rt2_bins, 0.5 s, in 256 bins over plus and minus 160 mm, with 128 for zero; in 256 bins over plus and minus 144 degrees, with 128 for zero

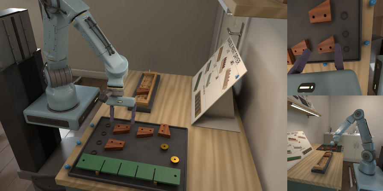R 423 -244 58, 4 -47 -88, -100 -8 0, 69. Base. Camera 655 -872 575, -16 84 -53, 98 20 2

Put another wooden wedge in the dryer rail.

0 128 128 123 128 128 128 9 128 128 128
